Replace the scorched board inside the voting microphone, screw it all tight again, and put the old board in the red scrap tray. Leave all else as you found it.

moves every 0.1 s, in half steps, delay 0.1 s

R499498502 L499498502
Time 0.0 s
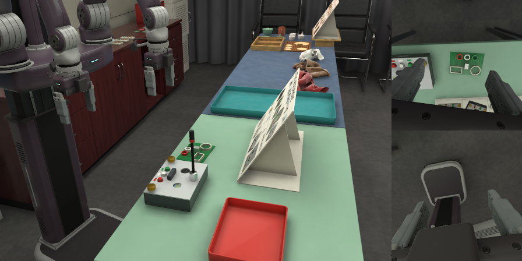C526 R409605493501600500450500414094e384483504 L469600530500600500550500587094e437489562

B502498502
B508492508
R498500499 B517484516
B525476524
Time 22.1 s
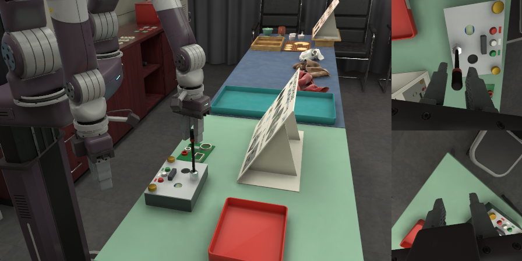C526 R445613414500600500445500584040e434487424 L495616469500600500432500573030e465502498

L498498504500618500500
L499498502500618500500
L499498502500620500500
L497498503500620500500
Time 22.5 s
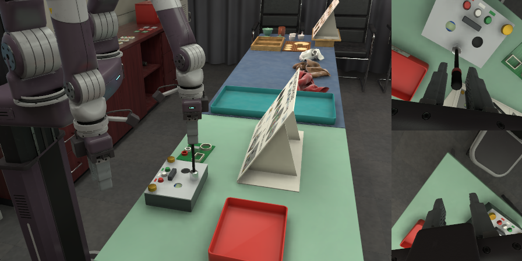C526 R444613415500600500445500584040e434487424 L495616469500600500515500599030e465502498

L497498503500618500500
L499498502500618500500
L499498502500620500500
L498498504500620500500
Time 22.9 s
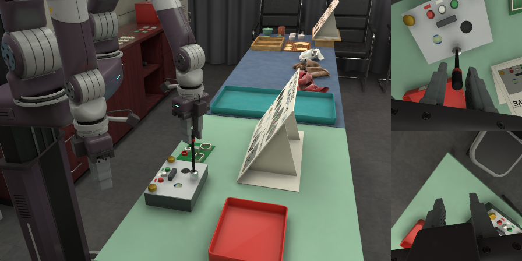C526 R444613415500600500445500584040e434487424 L495616469500600500586500550030e465502498

L498498504500618500500
L497498503500618500500
L497498501500618500500
L499498502498620499500
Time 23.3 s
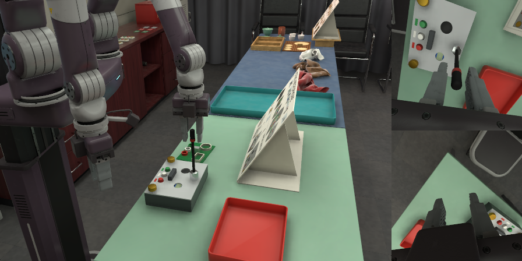C526 R445613415500600500445500584040e434487424 L495616469500600500593500464030e465502498

L498498504498620499500
L498498504501618498500
L497498501501610498470
L497500501500570500500
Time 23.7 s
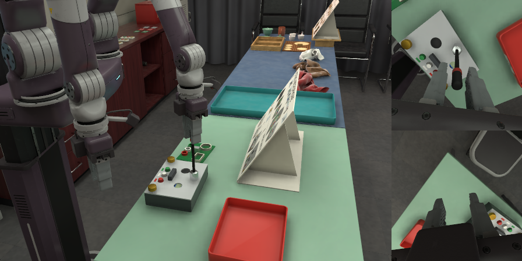C526 R445613415500600500445500584040e434487424 L495616469500600500531500405029e464502498

hold
L499500502500504500500
L499498502500492500500
L498498504498450499500
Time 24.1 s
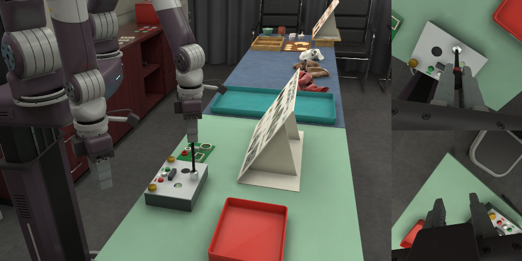C526 R444613415500600500445500584040e434487424 L495616469500600500511500401013e464502498

L499498502500404500500
L499498502500384500500
L498498504498380499500
L499498502500382500500
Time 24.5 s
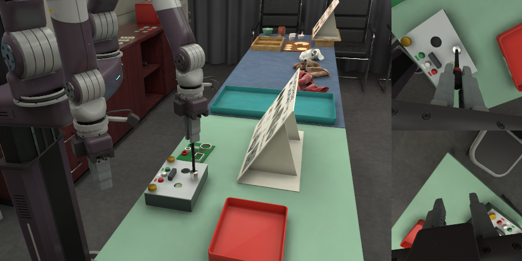C526 R444613415500600500445500584040e434487424 L495616469500600500572500431013e464502498

L499498502500382500500
L498498504498382499500
L498498504498380499500
L497498503500380500500
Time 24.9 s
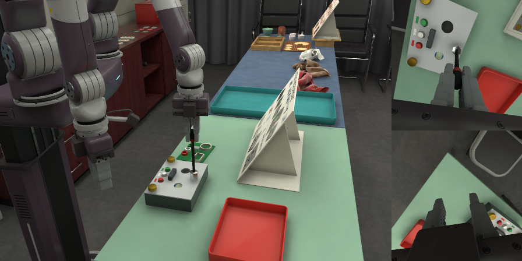C526 R444613414500600500445500584040e434487424 L495616469500600500599500513013e464502498

L497498503500380500500
L497498503498380499500
L497498503500380500500
L497498503500382500500
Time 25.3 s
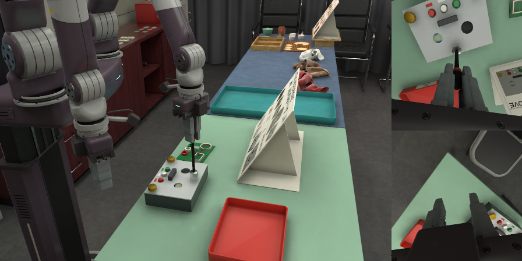C526 R445613415500600500445500584040e434487424 L495616469500600500551500586013e464502498

L497498503500382500500
L497498503500382500500
L497498503500380500500
L497498501500380500500
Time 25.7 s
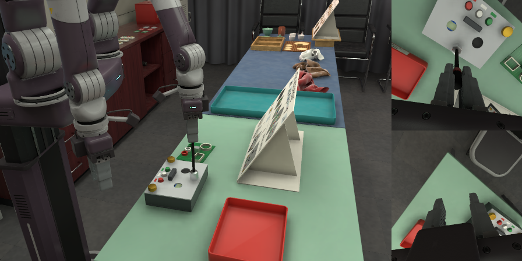C526 R445613415500600500445500584040e434487424 L495616469500600500466500594013e464502498

L497498501500380500500
L497498501498380499500
L497496501498380499500
L499494502500380500500
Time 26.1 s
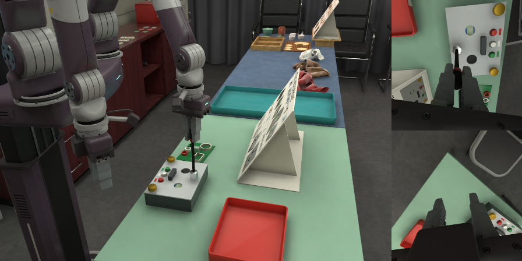C526 R444613415500600500445500584040e434487424 L495616469500600500405500532013e464502498

L499494502500390500500
L498496504498432499500
L497496503498476499500
L497496501500496500500
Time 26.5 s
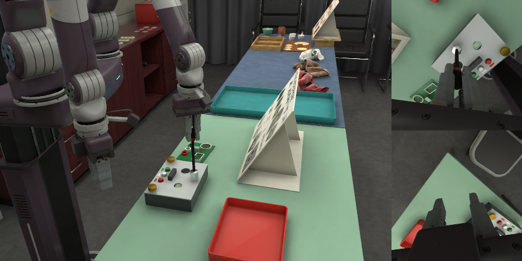C526 R445613414500600500445500584040e434487424 L495615469500600500405500469013e464501499

L499498502
hold
hold
hold
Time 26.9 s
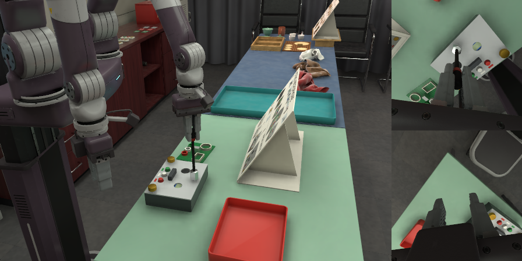C526 R445613414500600500445500584040e434487424 L495615469500600500405500468013e464502499

R505510519e512510507 L497476503
R514524539 L498456506
R525536558500498500500 L503448514
R532546572 L509452530
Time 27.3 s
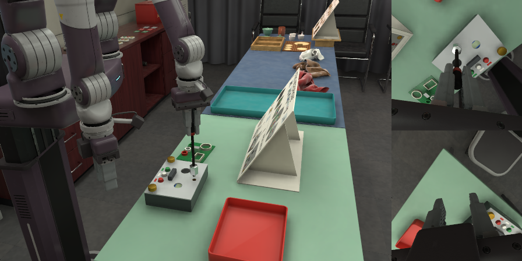C526 R448618422500600500445500583040e441491426 L495608470500600500405500468013e462497502

R536552580500498500500 L523470559
R536550580 L533488588
R538548579501498498500 L537498602
R540548580501498498500 L539500608
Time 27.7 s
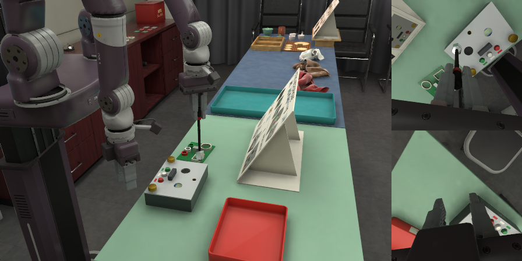C526 R456630439500600499444500583040e449503440 L502604486500600499405500468013e465492512

R540548580 L540500606
R539546577503498499500 L540500606
R532536563 L540500606
R523526544 L539500608
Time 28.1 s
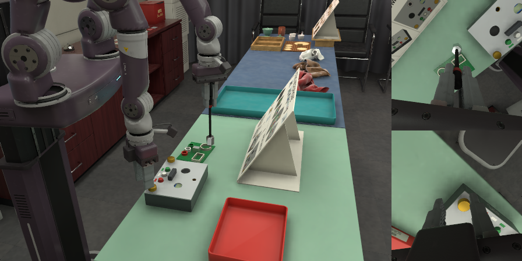C526 R463641454499600499443500582040e456514454 L510605509500600499405499468013e470492524

R511512524 L540500606
L540500606
L540500606
L540500606
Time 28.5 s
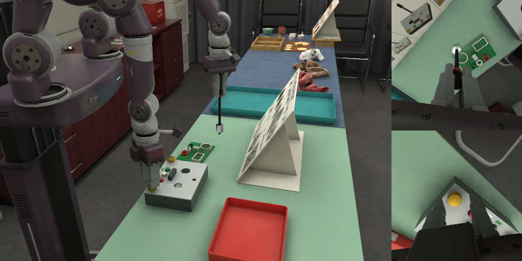C526 R464642457500600500443500582040e456516456 L519605532500600499405499468013e475493536

L542500607
L542500607
L540500606
L538500601
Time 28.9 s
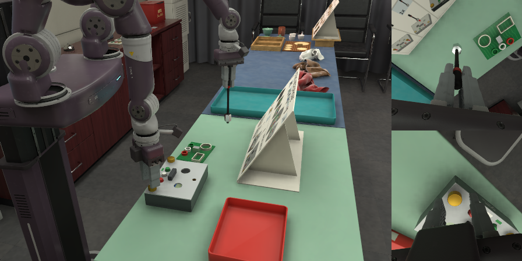C526 R465642458500600500443500582040e455516456 L528605554499600499405499468013e479498549

L530500582
L524498562
L512498533
hold
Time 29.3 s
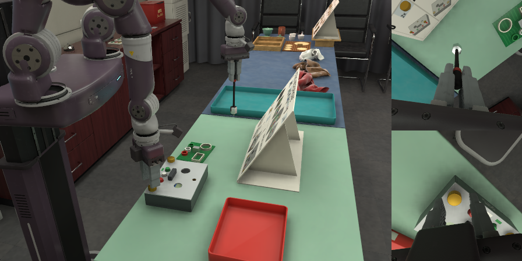C526 R465642458500600500443500582040e455516456 L534606568500600500405500468013e482502556

hold
hold
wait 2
R499500497 L499498497
R498500495 L498496495
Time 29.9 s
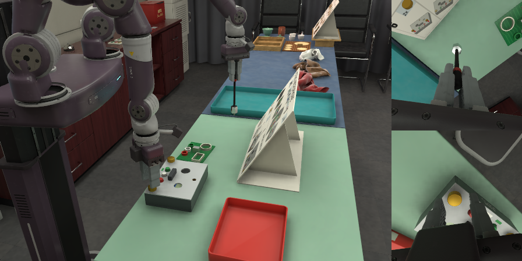C526 R465642458500600500443500582040e455516455 L534606568500600500405500468013e482502556

L498496495
hold
L498498499
hold
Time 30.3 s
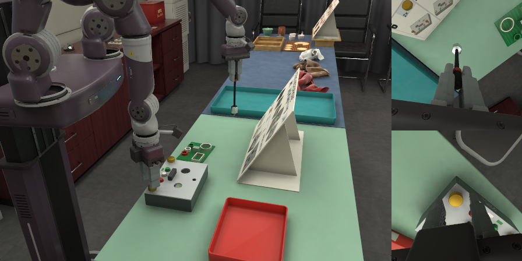C526 R465642457500600500443500582040e455516455 L534606568500600500405500468013e482502556

R500504500
R503514499
R503520497
R501522498
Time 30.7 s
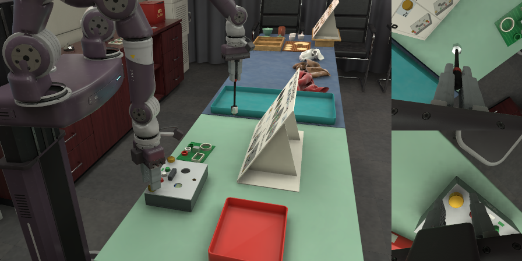C526 R465645457500600500443500582040e456519455 L534606568500600500405500468013e482502556

R500518500499502497500
hold
R496500498500500500461
hold
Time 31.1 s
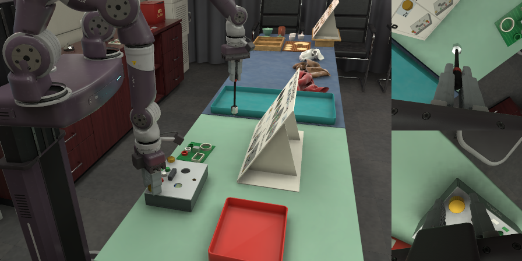C526 R466648457500600500443500582024e456521455 L534606568500600500405500468013e482502556

hold
hold
R498498499500472500500
R498498499500426500500
